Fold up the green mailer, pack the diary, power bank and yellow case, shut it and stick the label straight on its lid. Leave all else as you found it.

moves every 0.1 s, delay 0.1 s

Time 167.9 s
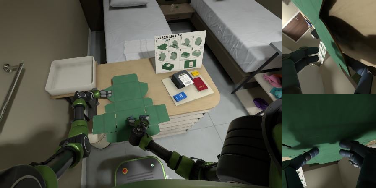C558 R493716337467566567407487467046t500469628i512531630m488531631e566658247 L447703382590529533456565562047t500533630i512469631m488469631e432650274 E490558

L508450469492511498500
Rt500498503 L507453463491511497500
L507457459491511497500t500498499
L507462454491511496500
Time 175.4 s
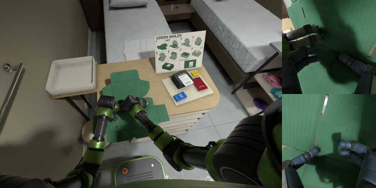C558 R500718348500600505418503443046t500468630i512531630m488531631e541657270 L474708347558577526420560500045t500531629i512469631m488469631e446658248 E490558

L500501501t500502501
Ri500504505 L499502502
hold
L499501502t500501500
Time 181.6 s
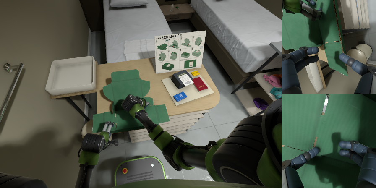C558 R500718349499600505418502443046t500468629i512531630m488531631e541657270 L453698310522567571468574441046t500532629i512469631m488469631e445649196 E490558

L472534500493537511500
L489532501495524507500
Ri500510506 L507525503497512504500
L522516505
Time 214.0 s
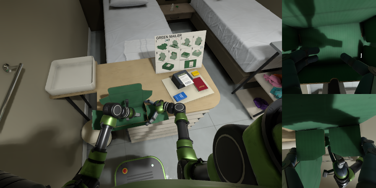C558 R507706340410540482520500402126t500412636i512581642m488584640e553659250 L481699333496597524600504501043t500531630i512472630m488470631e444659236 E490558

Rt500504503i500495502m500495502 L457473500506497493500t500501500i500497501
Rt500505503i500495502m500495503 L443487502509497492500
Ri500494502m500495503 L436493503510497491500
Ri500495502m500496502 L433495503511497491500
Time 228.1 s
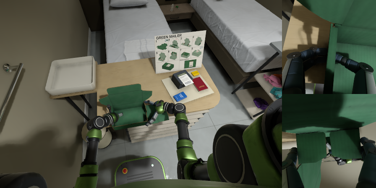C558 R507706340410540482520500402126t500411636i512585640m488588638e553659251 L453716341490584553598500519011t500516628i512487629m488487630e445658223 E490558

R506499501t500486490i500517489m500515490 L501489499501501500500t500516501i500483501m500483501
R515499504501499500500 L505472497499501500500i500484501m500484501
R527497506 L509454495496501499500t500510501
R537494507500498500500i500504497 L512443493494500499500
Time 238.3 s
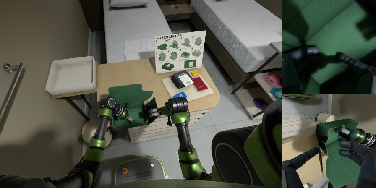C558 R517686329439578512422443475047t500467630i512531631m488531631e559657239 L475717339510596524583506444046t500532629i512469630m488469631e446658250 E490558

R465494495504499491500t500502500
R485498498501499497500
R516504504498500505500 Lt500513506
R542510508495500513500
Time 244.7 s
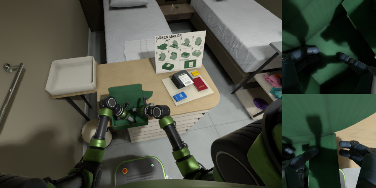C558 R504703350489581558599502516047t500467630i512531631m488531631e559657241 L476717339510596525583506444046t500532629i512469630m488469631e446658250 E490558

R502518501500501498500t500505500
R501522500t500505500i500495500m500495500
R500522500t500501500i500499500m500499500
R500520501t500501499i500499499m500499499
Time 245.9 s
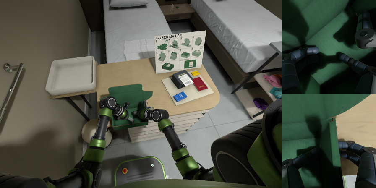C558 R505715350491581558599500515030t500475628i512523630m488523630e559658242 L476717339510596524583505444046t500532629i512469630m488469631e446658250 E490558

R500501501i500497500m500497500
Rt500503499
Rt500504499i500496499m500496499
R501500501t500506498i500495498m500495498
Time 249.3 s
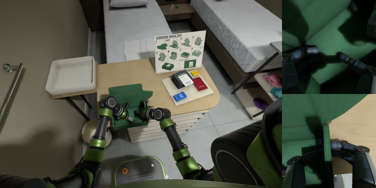C558 R508713351491581559599500515004t500490627i512510630m488511630e558657241 L475717339510596525583505444046t500532630i512469630m488469631e446658250 E490558

R499517500t500502500i500494497m500494497
R499519500t500503499i500495498m500495499
R499517500i500496499m500496499 Lt500509505
R499517500t500503499m500497500
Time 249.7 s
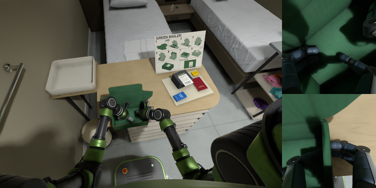C558 R508715351491581558599500515005t500489628i512511629m488511629e558658242 L475717339510596525583506444045t500532629i512469630m488469631e445658250 E490558

Rt500502500i500497500
hold
hold
Rm500497499 Lt500510505
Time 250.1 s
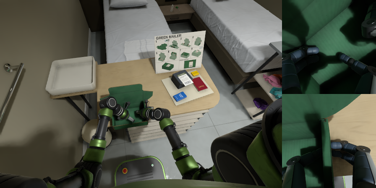C558 R508716351491582557599500515005t500489628i512511630m488511630e558658243 L476717340510596525583506444045t500532629i512469630m488469631e446658251 E490558

Rt500501499
hold
R500513501t500504498i500495498m500495498 L499505499
R500511501t500507496i500492497m500492497 L501490499
R500508501502500500500t500508495i500492496m500492496 L501471499
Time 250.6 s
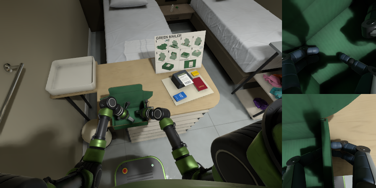C558 R508716351491582556599500515005t500489628i512511630m488511630e558658242 L476716339509597525583506445048t500535632i512469630m488469631e446658250 E490558

R500506501 L501451499
R499504502501500500500 L498438498t500496497
R499501502 L494436495501499500500t500492496
R499500503 L480447490503495498500t500492496
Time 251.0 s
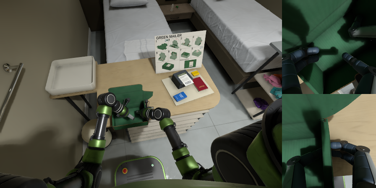C558 R508715351491583556599500515004t500489628i512510630m488510630e558658242 L475698337508596526583508445051t500537632i512469630m488469631e446658249 E490558

R500500503 L459465483505489496500
R499499508 L440480476508484495500
R498499516501499500500t500505497i500495498m500495498 L430489471509481494500
R496499525 L427492470510480494500
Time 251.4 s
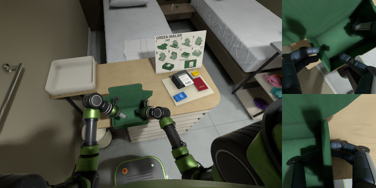C558 R508715353491582556599500516004t500489628i512510630m488510630e557658243 L459688331508594534591507458046t500533630i512469630m488469631e444659236 E490558

R495500532 L427495471511479495500
R495501533500499500500 L427497472512478497500
R496501531500499500500 L427498471512478498500
R497502524 L427499471512477499500
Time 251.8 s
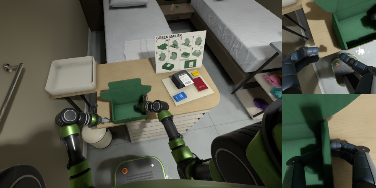C558 R506715364490582556599500517005t500488628i512510630m488510630e554659254 L435686322504588548598505482046t500533630i512469630m488469631e451658223 E490558

R498503516501499500500 L427500470512477501500
R499502509 L428502470513476502500
R500502504 L427503471513476503500
Rt500507496i500494497m500494497 L440503476511480503500
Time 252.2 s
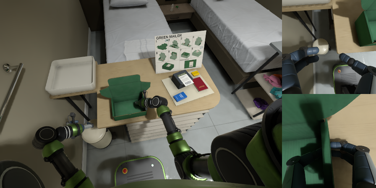C558 R505716369490583555598500518005t500488628i512510630m488510630e552659259 L410686313490580559599506509046t500533630i512469630m488469631e461656222 E490558

Rt500506496i500495497m500495497 L462502485
Rt500507496i500494497m500494497
L495501498
Rt500508495i500493497m500493496
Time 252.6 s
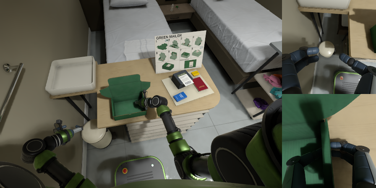C558 R505716369490583555598500518004t500488628i512510630m488510630e552659259 L400687310482576562598506520046t500533630i512469630m488469631e464656224 E490558

L500500499500499500500
Rt500506496i500495497m500495497
Rt500502499i500498499m500498499
Rt500499500i500501500m500501500
Rt500498500i500502500m500502500
Rt500497500i500504500m500504500
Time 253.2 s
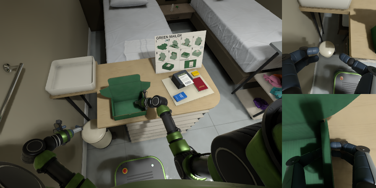C558 R505716369490583555598500518007t500487628i512511630m488511630e552659259 L400687310482576562598506521046t500533630i512469630m488469631e464656224 E490558

Rt500496500i500505500m500504500
Rt500486500i500513500m500513500
Rt500482501i500518500m500517500
Rt500486501m500515500
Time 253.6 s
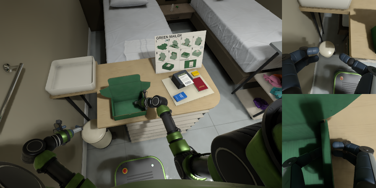C558 R505716369490582556598500518029t500476629i512522630m488522630e552659259 L400687310482576562598506521046t500533630i512469630m488469631e464656224 E490558

hold
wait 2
Rt500499500
hold
hold
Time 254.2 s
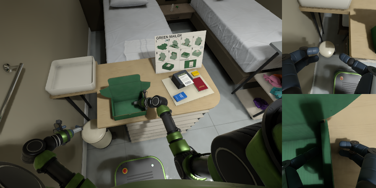C558 R505716369490582556598500518046t500468629i512531630m488531630e552659259 L400687310482576562598506521046t500533630i512469630m488469631e464656224 E490558

R500500499
R500495498500500500500
R502483495497500499500
R504469490494500499500
R505459487491500498500
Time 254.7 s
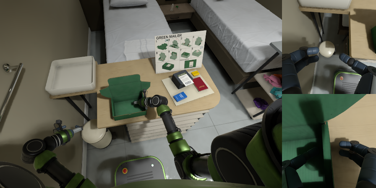C558 R506711367490584553598500518046t500468629i512531630m488531630e553659258 L400687309482576562598506521046t500533630i512469630m488469631e464656223 E490558

R506456485490500498500
R506455486490500498500
R506458487490500498500
R504470490
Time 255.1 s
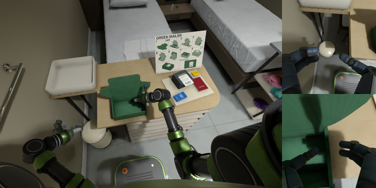C558 R508697363492590544598500518046t500468629i512531630m488531630e552659259 L400687310482576562598506521046t500533630i512469630m488469631e464656224 E490558

R503484494495500499500
hold
hold
hold
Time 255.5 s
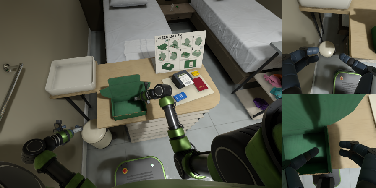C558 R508693361492592540598500518046t500468629i512531630m488531630e552659260 L400687309482576562598506521046t500533630i512469630m488469631e464656224 E490558

hold
hold
hold
R500499498
R500499497
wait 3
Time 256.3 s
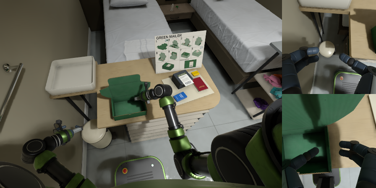C558 R508693361492592540598500518046t500468629i512531630m488531630e552659260 L400687309482576562598506521046t500533630i512469630m488469631e464656224 E490558

hold
Rt500492505i500508505m500508505
Rt500470511i500530511m500530511
Rt500447506i500555506m500556506
Rt500441494i500558496m500558496
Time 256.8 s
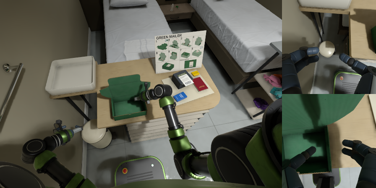C558 R508693361492592540598500518098t500442640i512557641m488557642e552659260 L400687309482576562598506521046t500533630i512469630m488469631e464656224 E490558

Rt500458489i500545487m500545487
hold
Rt500489493
hold
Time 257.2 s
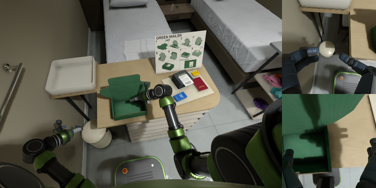C558 R508693361492592540598500518126t500401630i512601630m488600630e552659260 L400687309482576562598506521046t500533630i512469630m488469631e464656224 E490558

hold
B500499500
B502491500
B506476501
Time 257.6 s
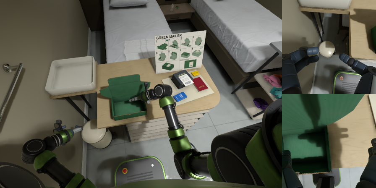C558 R508693361493592540598500518126t500398627i512601629m488600630e552659260 L400687309482576562598506521046t500533630i512469630m488469631e464656224 E490558

L503499500 B510461502
B512451502
B513447502
B512450502
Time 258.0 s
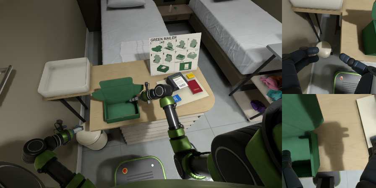C558 R509693361492592539598500518126t500398627i512601629m488600630e552659260 L401687309482576562598507521046t500533630i512469630m488469631e464656223 E490558

B509460502
R495498497501500499500 B506475501
hold
hold
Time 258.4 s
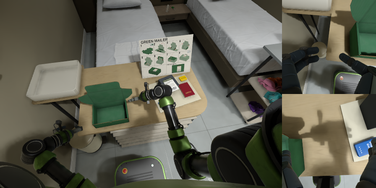C558 R506693360492591540598500518126t500398627i512601629m488600630e549659259 L398687309481576562598507521046t500533630i512469630m488469631e461656223 E490558

hold
hold
R504500501
hold
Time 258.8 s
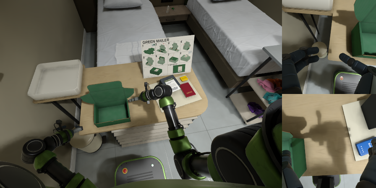C558 R509693361493591540598500518126t500398627i512601629m488600630e553659260 L401687310482576562598506521046t500533630i512469630m488469631e465656224 E490558

hold
hold
hold
hold
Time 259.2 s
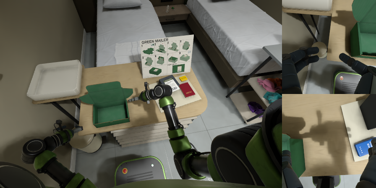C558 R508693361493591540598500518126t500398627i512601629m488600630e552659260 L400687309482576562598507521046t500533630i512469630m488469631e464656223 E490558

hold
hold
R525492499496511503500t500502501i500498501m500498501
R548485498493522506500t500511508i500489507m500489507
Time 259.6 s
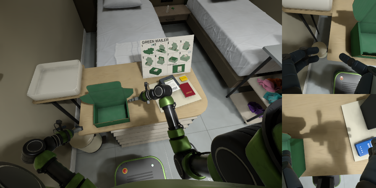C558 R510692361493592539599501516126t500398628i512601630m488600630e552659260 L400687309482576562598506521046t500533630i512469630m488469631e464656223 E490558

R567481500490531507500t500513509i500487508m500487508
R573483503490534507500t500506504i500496503m500495503
R574487508490535506500t500501500i500499500m500499500
R574491513490536506500t500504502i500496502m500497502
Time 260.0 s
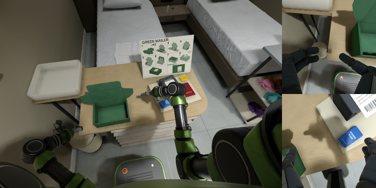C558 R533687362498595530597509479126t500408634i512592635m488591636e553659258 L400687310482576562598506521046t500533630i512469630m488469631e464656224 E490558

R573496520490537505500t500515508i500487506m500488506
R572500525491538503500t500503502i500499500m500497502
R571505530492537502500t500503502i500497502m500496502
R568509534492537501500t500510505i500491505m500491505
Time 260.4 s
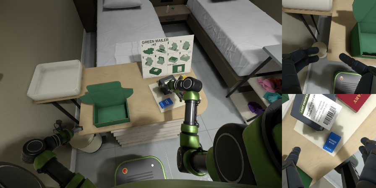C558 R557687369503598519579509439126t500415638i512587638m488585639e555658266 L400687309482576562598506521046t500533630i512469630m488469631e464656223 E490558

R566513537493536500500t500499500i500501500m500500501
R563516541494535499500t500507503i500496502m500495502
R560520544495533498500t500491495i500506497m500507496
R554521544495530497500
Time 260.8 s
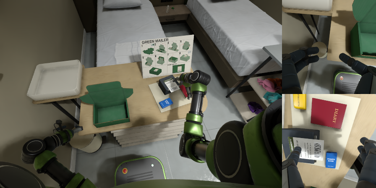C558 R578692382508599508549504413126t500419641i512583640m488581641e560655280 L400687309482576562598506521046t500533630i512469630m488469631e464656223 E490558

R538515532497521497500t500492496
R519507517499512498500
R506502505
hold
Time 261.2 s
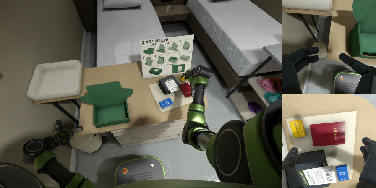C558 R588696389511599503531500405126t500411637i512587638m488587638e563652288 L400687309482576562598507521046t500533630i512469630m488469631e464656223 E490558

hold
hold
R500510500t500508505i500493505m500493505
R500521501t500502501i500499500m500499500
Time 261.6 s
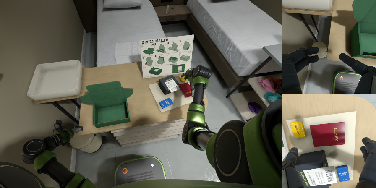C558 R588697390511599504531500405126t500412637i512586639m488586639e563652289 L400687309482576562598507521046t500533630i512469630m488469631e464656223 E490558

R500530501t500512506i500491504m500492504
R499531500t500503502i500496503m500496503
R499528499t500502502i500499502m500499502
R499523499t500499500i500500501m500499501
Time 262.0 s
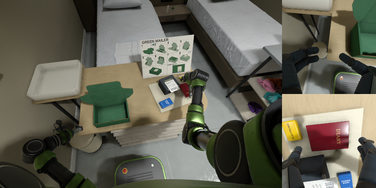C558 R588707390511599504531500405126t500419642i512581643m488581642e563652288 L400687309482576562598507521046t500533630i512469630m488469631e464656223 E490558

R500517499t500502501i500497502m500496502
R500512499t500505502i500494502m500495502
Rt500517506i500485505m500486505
Rt500499500i500499501m500501500
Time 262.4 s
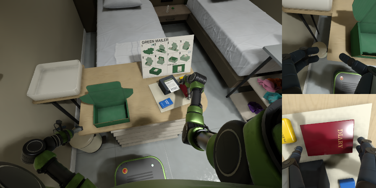C558 R588712390511599504531500405126t500424644i512575645m488576645e563652288 L400687309482576562598507521046t500533630i512469630m488469631e464656223 E490558

Rt500498500i500502500m500501500
Rt500493498m500505499
hold
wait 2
Rt500504502i500496502m500495502
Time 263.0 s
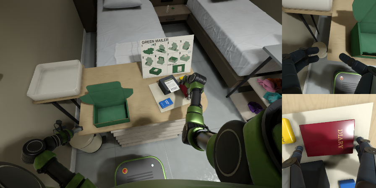C558 R588712390511599504531500405126t500421643i512577645m488577645e563652288 L400687309482576562598507521046t500533630i512469630m488469631e464656223 E490558

Rt500505502i500495502m500494502
hold
Rt500504501i500496501m500495501
Rt500506500i500495500m500495500
Rm500495500
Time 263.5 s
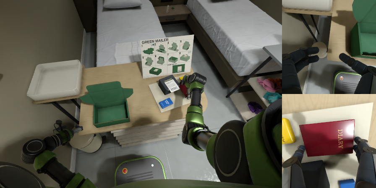C558 R588712390511599504531500405125t500428646i512571647m488570647e563652288 L400687309482576562598507521046t500533630i512469630m488469631e464656223 E490558

Ri500496500m500498500
Rt500505502i500498501m500497501
Rt500514504i500491503m500489503
Rt500523505i500483504m500482504
